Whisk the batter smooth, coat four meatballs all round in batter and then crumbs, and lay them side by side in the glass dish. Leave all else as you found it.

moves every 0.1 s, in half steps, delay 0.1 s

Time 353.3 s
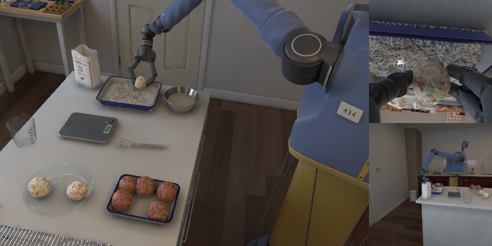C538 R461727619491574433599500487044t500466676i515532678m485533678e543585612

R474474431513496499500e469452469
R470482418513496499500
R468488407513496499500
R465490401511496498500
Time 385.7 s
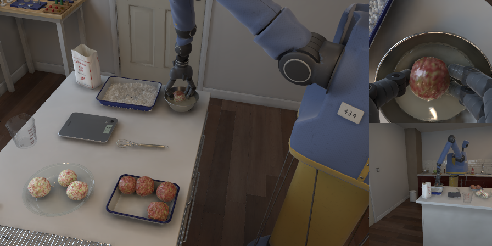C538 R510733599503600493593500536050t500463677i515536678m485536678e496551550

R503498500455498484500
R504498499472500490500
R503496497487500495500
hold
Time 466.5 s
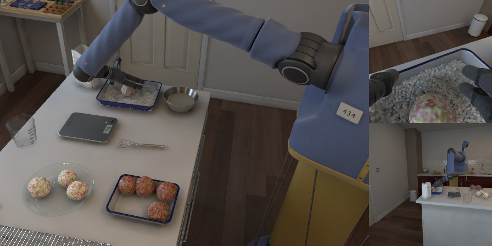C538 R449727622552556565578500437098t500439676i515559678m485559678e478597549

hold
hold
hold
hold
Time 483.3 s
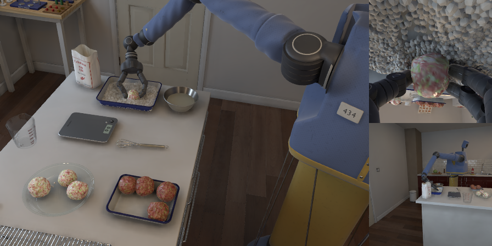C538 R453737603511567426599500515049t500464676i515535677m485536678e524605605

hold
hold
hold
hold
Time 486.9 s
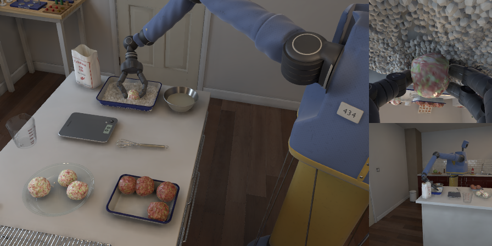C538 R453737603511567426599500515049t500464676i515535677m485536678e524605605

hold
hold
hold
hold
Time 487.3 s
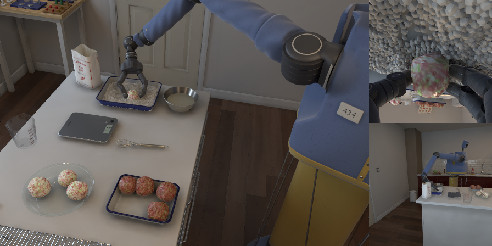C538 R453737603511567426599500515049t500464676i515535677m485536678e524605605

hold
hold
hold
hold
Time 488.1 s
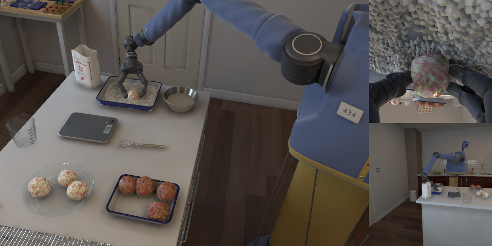C538 R453737603511567426599500515049t500464676i515535677m485536678e524605605

hold
hold
hold
hold
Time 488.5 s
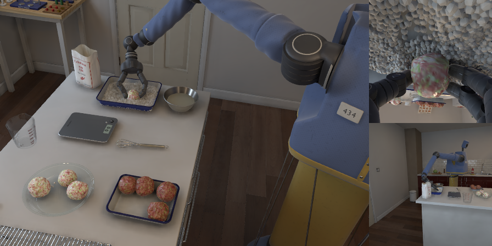C538 R453737603511567426599500515049t500464676i515535677m485536678e524605605

hold
hold
hold
hold
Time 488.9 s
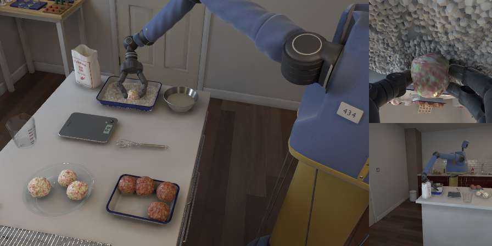C538 R453737603511567426599500515049t500464676i515535677m485536678e524605605

hold
hold
hold
hold
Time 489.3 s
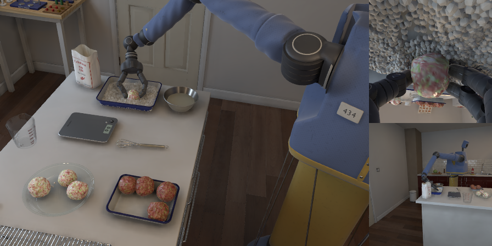C538 R453737603511567426599500515049t500464676i515535677m485536678e524605605

hold
hold
hold
hold
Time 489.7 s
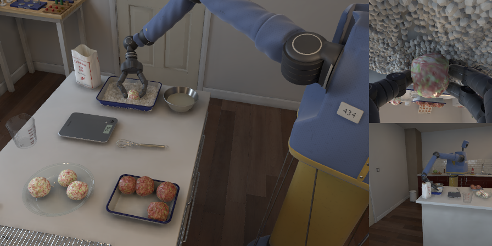C538 R453737603511567426599500515049t500464676i515535677m485536678e524605605

hold
hold
hold
hold
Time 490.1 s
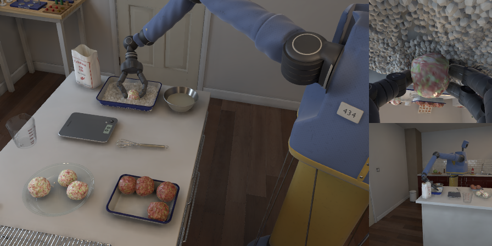C538 R453737603511567426599500515049t500464676i515535677m485536678e524605605

hold
hold
hold
hold
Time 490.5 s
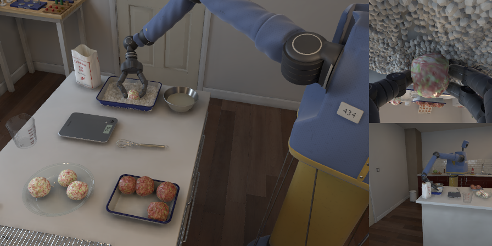C538 R453737603511567426599500515049t500464676i515535677m485536678e524605605

hold
hold
hold
hold
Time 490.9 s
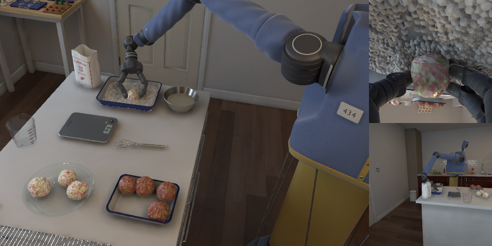C538 R453737603511567426599500515049t500464676i515535677m485536678e524605605

hold
hold
hold
hold
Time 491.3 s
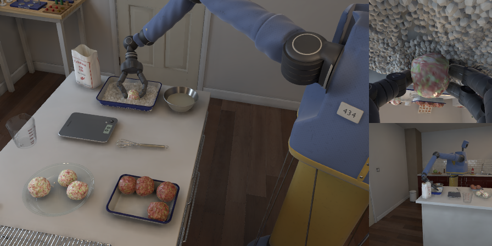C538 R453737603511567426599500515049t500464676i515535677m485536678e524605605

hold
hold
hold
hold
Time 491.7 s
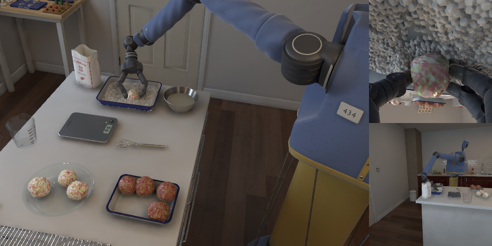C538 R453737603511567426599500515049t500464676i515535677m485536678e524605605

hold
hold
hold
hold
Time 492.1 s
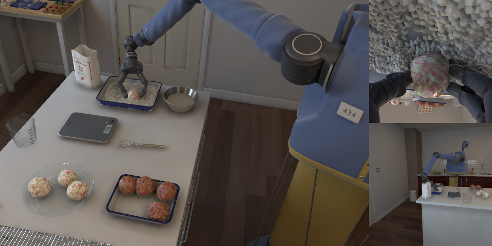C538 R453737603511567426599500515049t500464676i515535677m485536678e524605605

hold
hold
hold
hold
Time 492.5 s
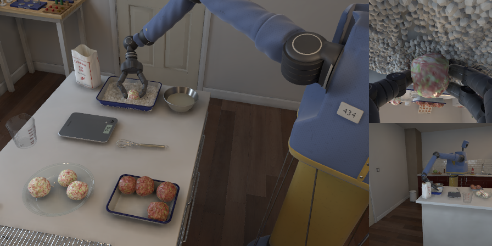C538 R453737603511567426599500515049t500464676i515535677m485536678e524605605

R497492494504502499500
R497486494508502500500
R499486493513502502500e478470482
R499486493513500502500e475472476
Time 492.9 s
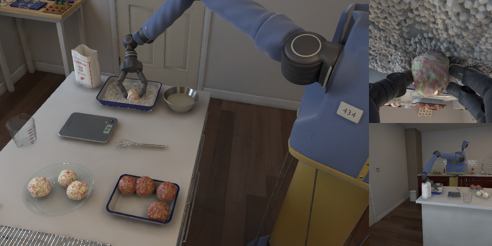C538 R452736603510571430599500515049t500465676i515536678m485536678e521598602

R500486497513500502500e478474477
R500488500513500502500m500498499e478478477
R500488500513498502500e481476477
R500488497513498502500
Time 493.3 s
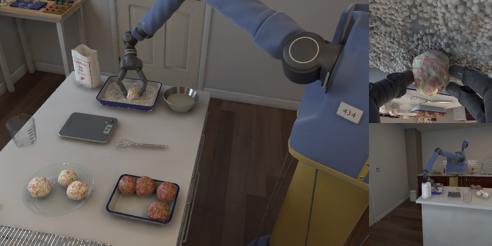C538 R452734603510577437599500515048t500465676i515536678m485535678e516588595

R501486499514498503500m500498500
R501488499517498503500
R501490501517500503500e477476469
R501490501517500503500e484478477
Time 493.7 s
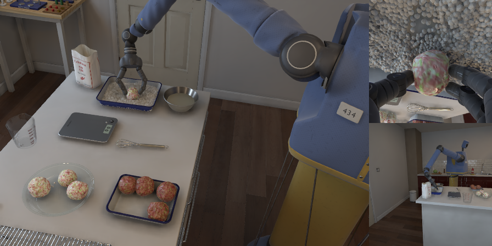C538 R452732604509584446599500516048t500465676i515536678m485535678e511579587

R501490501515498502500e484478474
R501490501517498503500e480480472
R501492501517498503500e483482472
R501492501518498502500i500496500e484482474
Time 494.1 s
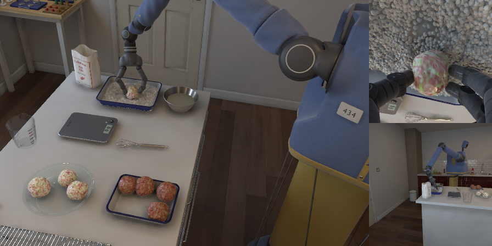C538 R452731605507590457598501518048t500465676i515536678m485535678e508570580

R500490503518498502500e485480473
R500488506527496505500e483468461
R500490506535494508500e483458453
R500488506541494509500t500504499e486456453
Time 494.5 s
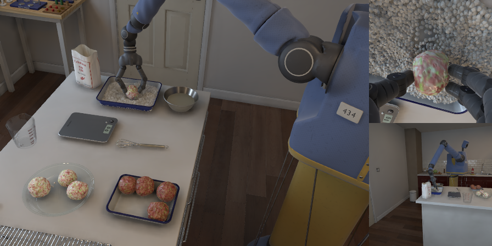C538 R451730607505597474598501521048t500465676i515535678m485535678e506560572

R501490510548494510500e490460457
R501494516556492513500e494464462
R499498520564490516500e480478453
R501500521569490518500e458498440
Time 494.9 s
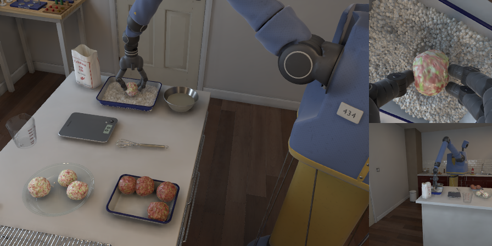C538 R451730611495599513596501527048t500465676i515535678m485535678e505550562

R501504524571490521500e444522440
R500508527570488522500
R502514528570488525500
R502518534571488527500
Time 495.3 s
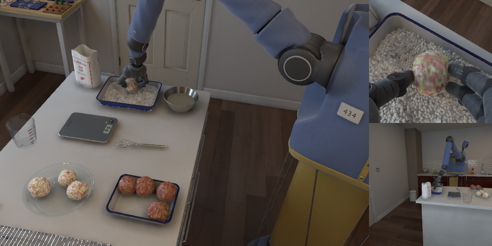C538 R450731618478579558593500536048t500465676i515535678m485535678e494556552

R505524531566488526500i500496499
R506528524554490523500
R508526509539492518500
R514522492524494514500
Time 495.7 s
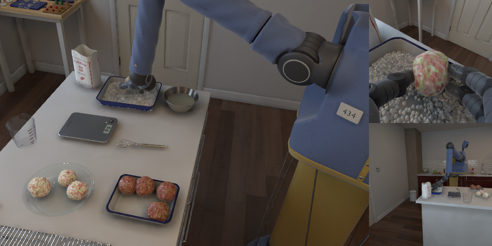C538 R450736623463548579590499543047t500465676i515535678m485535678e484581554

R519516479512498508500
R524510470
R524506467
R522504468m500498500
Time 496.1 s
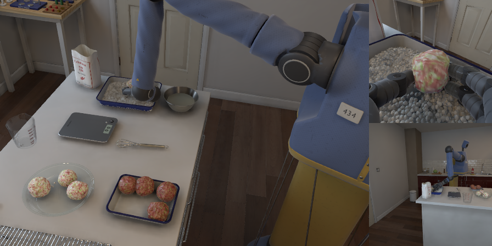C538 R453738617460542581590499544047t500465676i515535678m485534678e484589557

R521504472
R516500479
R510500488t500504500
hold
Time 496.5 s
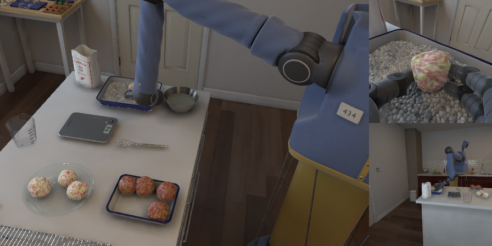C538 R456738613460542581590500544046t500466676i515535678m485532678e483592558

Ri500496499
R504498499t500504499i500495499
Rm500499500
hold
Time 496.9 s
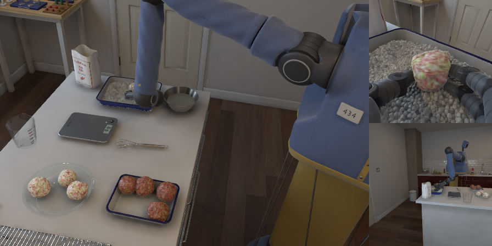C538 R456738613460542581590500544045t500466676i515535678m485532678e483592558

Rt500504499
hold
hold
hold
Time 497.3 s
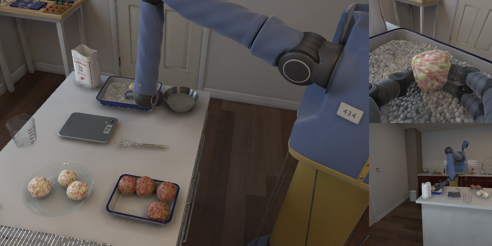C538 R456738613460542581590500544044t500467676i515535678m485531678e483592558

hold
hold
hold
hold
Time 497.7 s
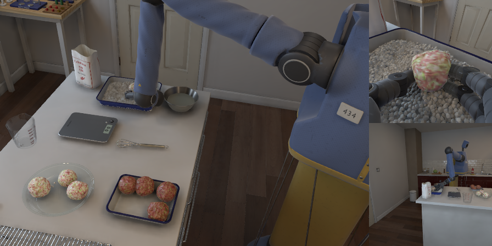C538 R456738613460542581590500544044t500467676i515535678m485531678e483592558

hold
hold
hold
hold
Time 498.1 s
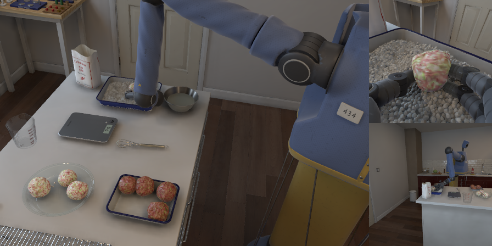C538 R456738613460542581590500544044t500467676i515535678m485531678e483592558

hold
hold
hold
hold
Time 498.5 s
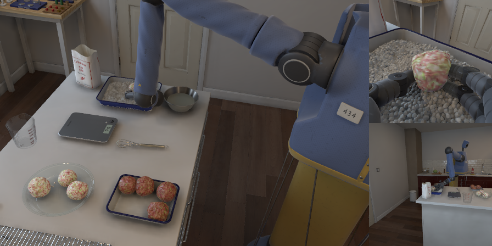C538 R456738613460542581590500544044t500467676i515535678m485531678e483592558

hold
hold
hold
hold
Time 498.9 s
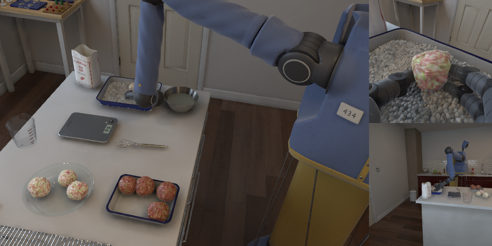C538 R456738613460542581590500544044t500467676i515535678m485531678e483592558

hold
hold
hold
hold
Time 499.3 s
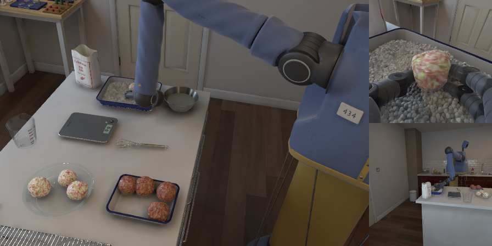C538 R456738613460542581590500544044t500467676i515535678m485531678e483592558

hold
hold
hold
hold
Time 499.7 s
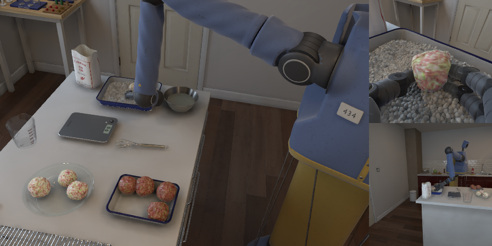C538 R456738613460542581590500544044t500467676i515535678m485531678e483592558

hold
hold
hold
hold
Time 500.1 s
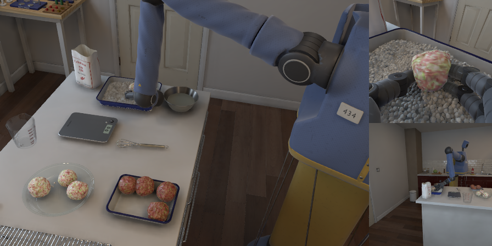C538 R456738613460542581590500544044t500467676i515535678m485531678e483592558

hold
hold
hold
hold
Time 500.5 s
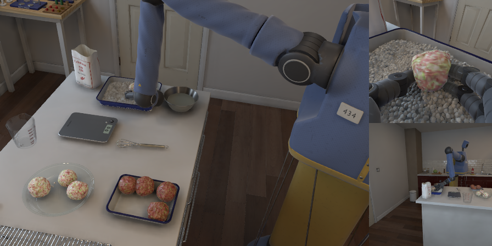C538 R456738613460542581590500544044t500467676i515535678m485531678e483592558

hold
hold
hold
hold
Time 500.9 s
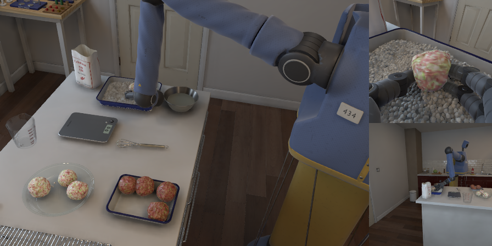C538 R456738613460542581590500544044t500467676i515535678m485531678e483592558

hold
hold
hold
hold
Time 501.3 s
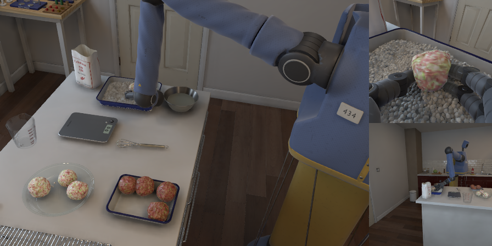C538 R456738613460542581590500544044t500467676i515535678m485531678e483592558

hold
hold
hold
hold
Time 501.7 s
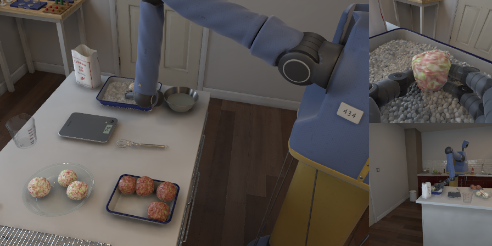C538 R456738613460542581590500544044t500467676i515535678m485531678e483592558

hold
hold
hold
R503496500
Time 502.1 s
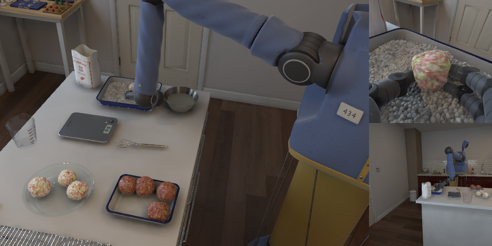C538 R456738613460542581590500544044t500467676i515535678m485531678e483592558

R503494500t500497500i500501500m500506500
Rt500484501i500514501m500518501
Rt500474500i500523500m500526500
R503494500t500476500i500522500m500523500
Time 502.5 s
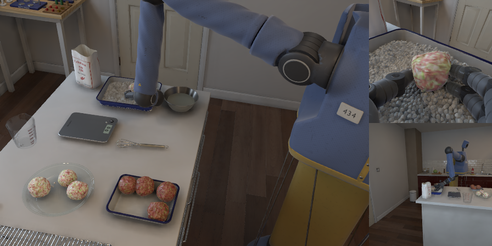C538 R456738613460542581590500544069t500454677i515546679m485545679e483592558

R503492500i500514499
hold
R504492502497502500500
R503488503487506495500
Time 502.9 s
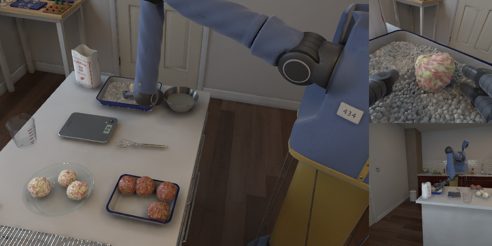C538 R456737613461543581590500543098t500439677i515559678m485559678e484590557

R500482503474510489500
R498474504460516483500
R498470504450520481500
R497470506443520480500e557382502
